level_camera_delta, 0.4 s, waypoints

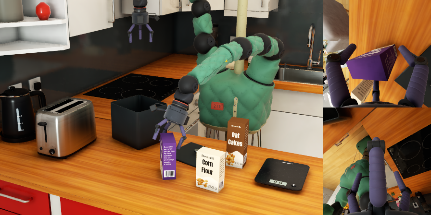R -107 374 2148, 0 100 0, -90 0 44, 102. L 8 653 1500, -38 86 -35, -24 27 93, 102. Camera 770, 0 32 95, 100 0 0

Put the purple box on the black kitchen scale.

R500500500500500500501 L516510502500500493486
